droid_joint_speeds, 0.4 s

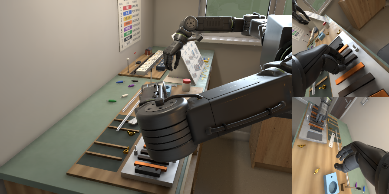R joints 73 84 -73 109 109 -59 -35, 455 -329 173, 0 0 -100, 57 82 0, 16, tips 12 25 104, 20 53 105, 5 54 105, -8 33 56, -18 33 49. L joints 74 37 -96 110 84 -45 -20, 409 3 46, 0 1 -100, 0 100 1, 8, tips 13 -29 104, 20 -50 105, 5 -50 105, -9 -36 47, -18 -35 43. Torso joints 748. Base. Camera 248 750 514, 27 -87 -41, -96 -30 0

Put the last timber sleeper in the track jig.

[0.00, 0.00, 0.00, 0.00, 0.00, 0.00, 0.00, 0.81, 0.000, 0.000, 0.000, 0.000, 0.000, 0.000, 0.000, 0.000, 0.000, 0.000, 0.000, 0.000, 0.000, 0.000, 0.000, -0.02, -0.02, 0.00, -0.03, -0.01, 0.00, 0.06, 1.00, 0.000, 0.000, 0.000, 0.000, 0.000, 0.000, 0.000, 0.000, 0.000, 0.000, 0.000, 0.000, 0.000, 0.000, 0.000, 0.000, 0.000, 0.000, 0.000]
